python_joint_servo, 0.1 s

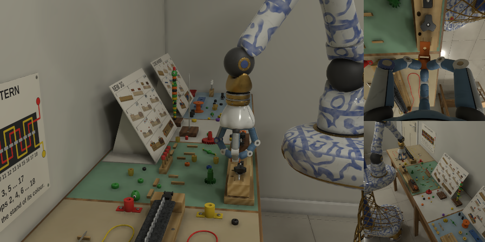R joints -54 23 -21 124 15 35 -126, 363 216 128, 0 1 -100, -85 53 1, 11, tips 0 -15 131, 12 7 131, -10 6 131. Torso joints 567. Base. Camera 349 1173 503, 15 -95 -27, -99 -16 -1
arm.servo_j([-0.936, 0.403, -0.370, 2.162, 0.260, 0.617, -2.202])
arm.gripper.move(0.011)
arm.move_thumb(0.000, -0.015, 0.131)
arm.move_index(0.012, 0.007, 0.131)
arm.move_middle(-0.010, 0.006, 0.131)
torso.move(0.567)
base.move(0.000, 0.000, 0.000)

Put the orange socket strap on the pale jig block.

arm.servo_j([-0.926, 0.426, -0.353, 2.174, 0.276, 0.582, -2.211])
arm.gripper.move(0.008)
arm.move_index(0.010, 0.006, 0.130)
arm.move_middle(-0.007, 0.005, 0.129)
